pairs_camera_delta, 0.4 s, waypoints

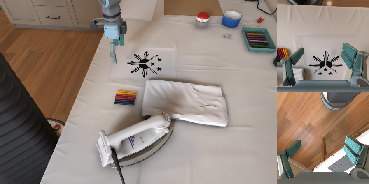R -514 299 332, 2 65 76, 79 -48 38, 120. L -88 -160 826, 2 65 76, 9 -76 65, 109. Camera 585, -2 -65 -76

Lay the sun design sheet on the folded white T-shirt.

R: position x=+0 y=+0 z=+0 | L: position x=+0 y=+12 z=+15 rotation rx=+0.0 ry=+0.0 rz=+0.1 grip=-44
